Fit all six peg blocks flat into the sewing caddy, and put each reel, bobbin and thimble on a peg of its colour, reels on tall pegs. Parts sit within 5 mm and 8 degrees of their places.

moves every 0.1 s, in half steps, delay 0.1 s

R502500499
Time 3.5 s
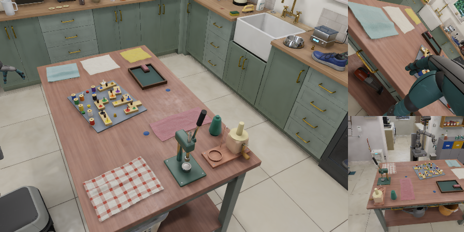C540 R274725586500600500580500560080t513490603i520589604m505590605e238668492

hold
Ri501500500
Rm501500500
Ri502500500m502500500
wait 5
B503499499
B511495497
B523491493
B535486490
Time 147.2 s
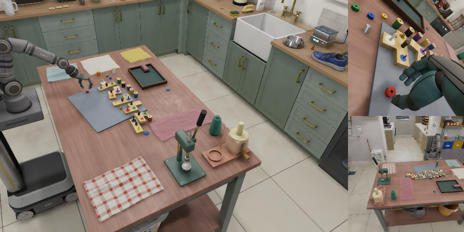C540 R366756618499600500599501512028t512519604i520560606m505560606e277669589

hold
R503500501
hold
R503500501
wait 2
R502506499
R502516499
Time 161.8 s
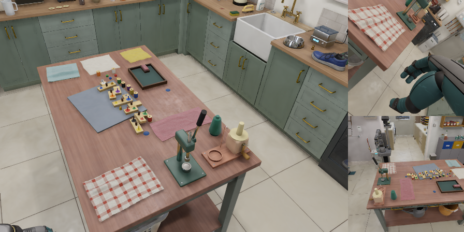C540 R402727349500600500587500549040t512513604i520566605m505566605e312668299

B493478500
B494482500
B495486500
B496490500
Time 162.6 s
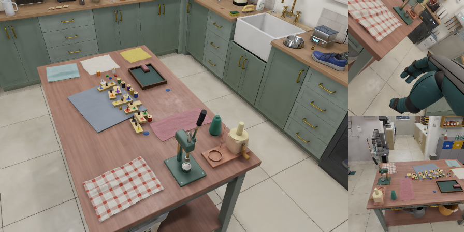C540 R404727338500600500587500549040t512513604i520566605m505566605e315668285

B500487512
B500482517
B500476522
B501471527
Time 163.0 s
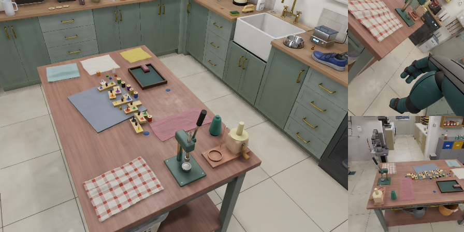C540 R405727336500600500585500552040t512513604i520566605m505566605e317668282

B501466531
B501462536
B502457540
B502453544
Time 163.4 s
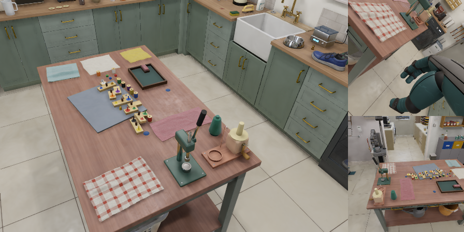C540 R407727333500600500580500560040t512513604i520566605m505566605e324668271

B502449548
B502445551
B503441555
B504438558
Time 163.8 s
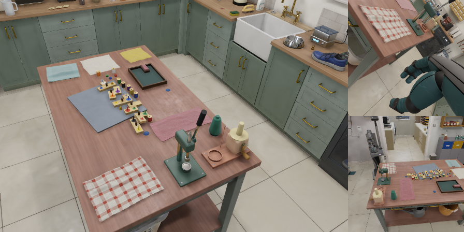C540 R410727329500600500571500571040t512513604i520566605m505566605e337668256

B504435561
B504432563
B504429566
B504427568
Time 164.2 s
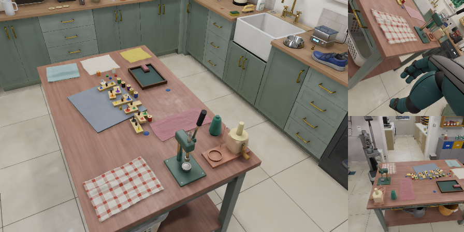C540 R416727325500600500557500582040t512513604i520566605m505566605e356668240

B505426569
B505425570
B505423572
B505422573
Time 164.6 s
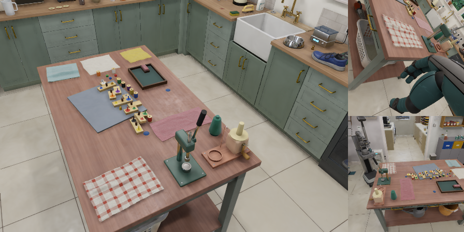C540 R422727321500600500539500592040t512513604i520566605m505566605e380668226

B505422573
B505422573
B505422573
B505422572
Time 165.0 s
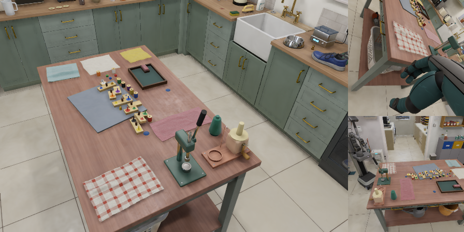C540 R430727318500600500519500598040t512513604i520566605m505566605e409668217

B505424571
B505425570
B505427569
B505428567
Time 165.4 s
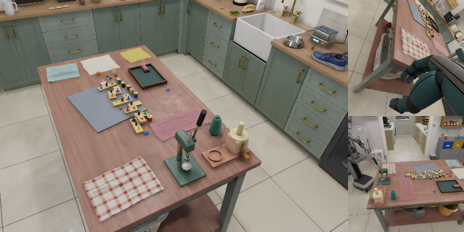C540 R438727317500600500498500600040t512513604i520566605m505566605e438668214

B504431565
B504434562
B503437559
B503440556
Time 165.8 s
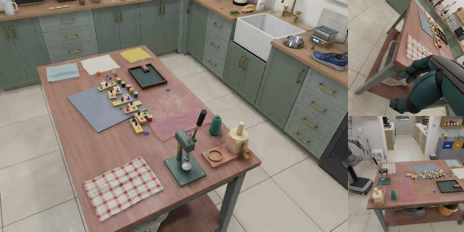C540 R445727318500600500480500598040t512513604i520566605m505566605e465668217

B503443553
B503447549
B502451545
B501456542
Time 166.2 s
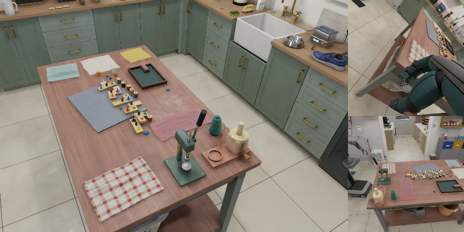C540 R451727320500600500465500594040t512513604i520566605m505566605e486668223

B501460538
B501465533
B501469528
B501474524
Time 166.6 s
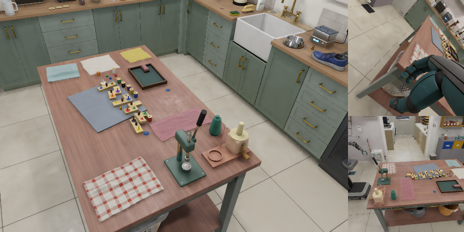C540 R455727322500600500456500590040t512513604i520566605m505566605e501668229

B500479519
B500485515
B500490510
B500495505
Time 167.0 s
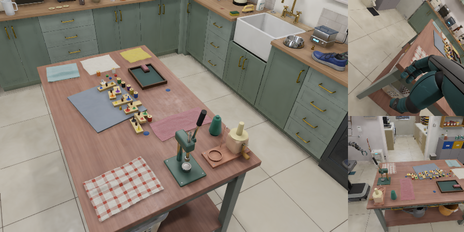C540 R457727322500600500451500587040t512513604i520566605m505566605e508668233

B500497501
B500494500
B500489500
B500483500
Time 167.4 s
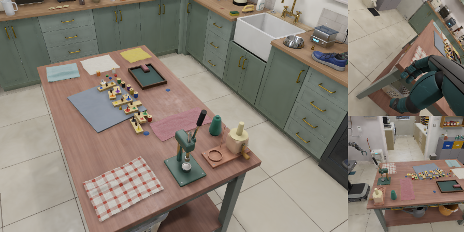C540 R457727323500600500450500587040t512513604i520566605m505566605e510668234

B500477499
B500472499
B500467500
B500462500
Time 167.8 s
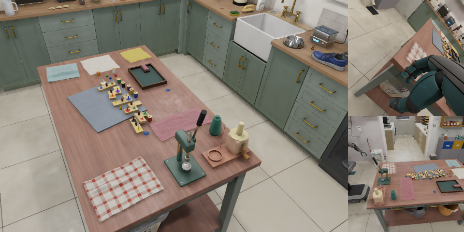C540 R467727328500600500451500587040t512513604i520566605m505566605e518668238

B500456500
B500452499
B500448499
B500444500
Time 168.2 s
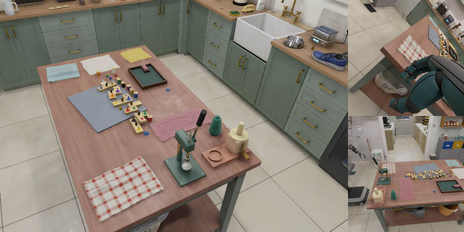C540 R483727338500600500451500587040t512513604i520566605m505566605e533668247

B500440500
B500437500
B500434499
B500431499
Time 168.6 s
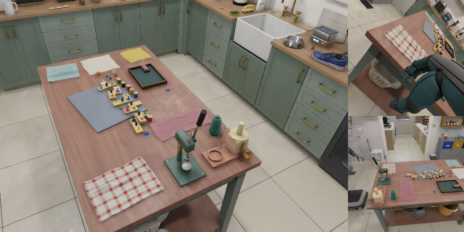C540 R505727350500600500451500587040t512513604i520566605m505566605e554668259

B500428499
B500426500
B500424500
B500423499
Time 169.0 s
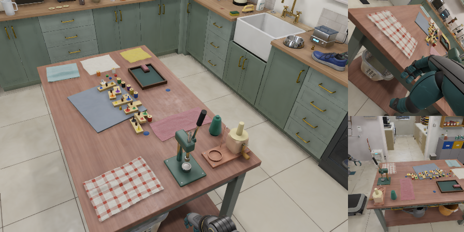C540 R531727365500600500451500587040t512513604i520566605m505566605e580668274

B499423499
B499422499
B500422500
B500422500
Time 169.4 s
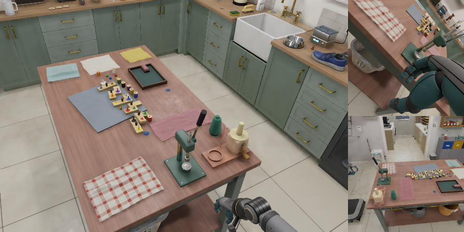C540 R560727381500600500451500587040t512513604i520566605m505566605e609668289

B500424499
B500425499
B500426499
B500428500
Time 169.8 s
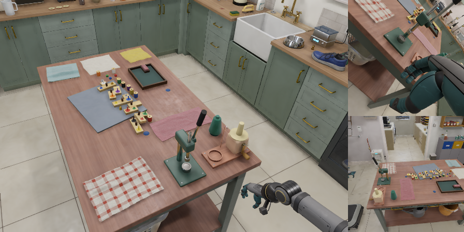C540 R588727396500600500451500587040t512513604i520566605m505566605e636668305

B500430500
B500433499
B500436499
B500440499
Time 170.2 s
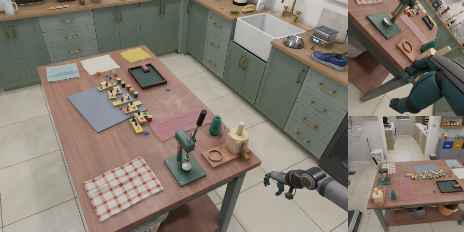C540 R613727411500600500452500587040t512513604i520566605m505566605e662668319

B500444500
B500448500
B500452500
B500456499
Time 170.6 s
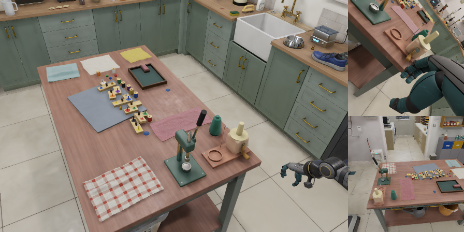C540 R633727422500600500452500587040t512513604i520566605m505566605e683668331

B500461500
B500466500
B500472500
B500477499
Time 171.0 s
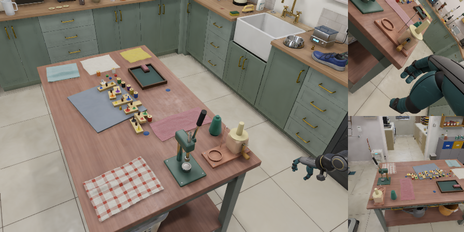C540 R647727430500600500452500588040t512513604i520566605m505566605e698668339

B500482500
B500488500
B500494500
B500497501
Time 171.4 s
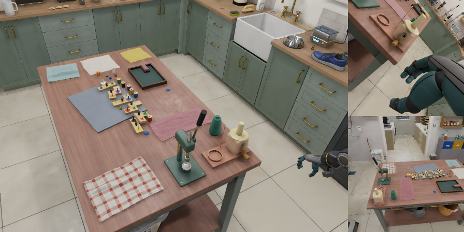C540 R653727433500600500452500588040t512513604i520566605m505566605e705668343

B500495504
B500490509
B500485514
B500480520
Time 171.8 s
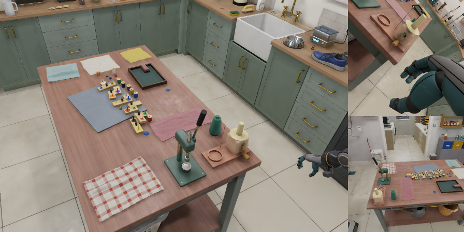C540 R654727433500600500450500587040t512513604i520566605m505566605e706668344

B500475524
B501469529
B501465534
B501460538
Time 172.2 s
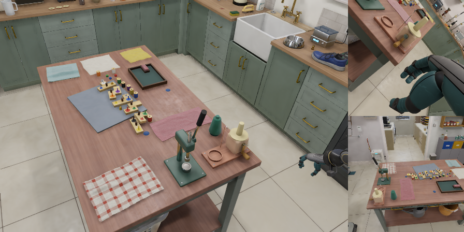C540 R656727434500600500444500583040t512513604i520566605m505566605e714668349

B502456542
B502451547
B503447551
B503444554
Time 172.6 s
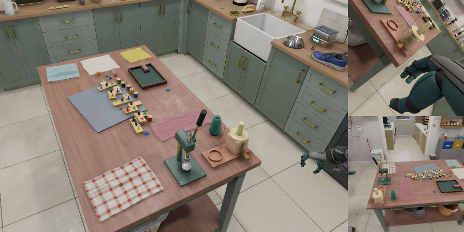C540 R659727437500600500434500575040t512513604i520566605m505566605e727668359

R502500504 B503440557
B503437561
B504434564
B504431566
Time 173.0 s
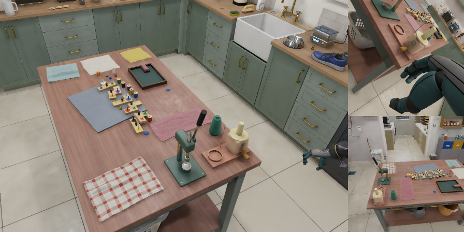C540 R664727441500600500422500563040t512513604i520566605m505566605e743668375

B504429568
B505427570
B505425572
B505423573
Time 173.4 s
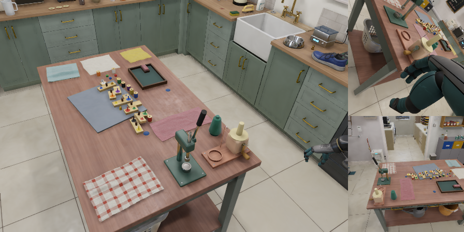C540 R667727447500600500411500546040t512513604i520566605m505566605e758668398

B505423574
B505422575
B506422575
B506422575
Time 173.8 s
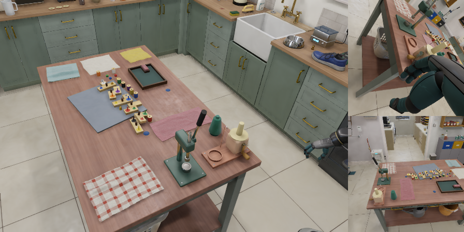C540 R670727454500600500403500526040t512513604i520566605m505566605e770668425

B505423575
B505423574
B505424573
B505426571
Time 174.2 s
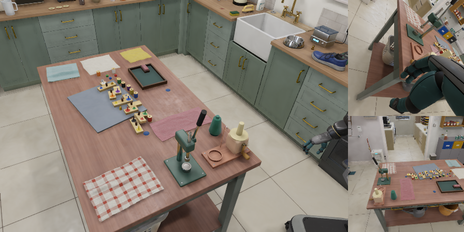C540 R672727461500600500400500504040t512513604i520566605m505566605e775668455

B504428569
B504430567
B504432565
B504435562
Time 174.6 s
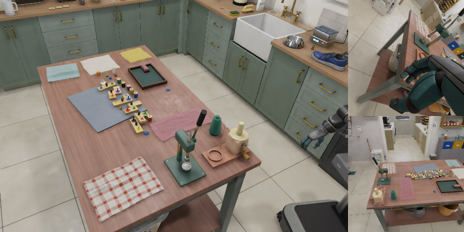C540 R671727468500600500401500484040t512513604i520566605m505566605e774668483

B504438559
B503442556
B503446553
B502450549
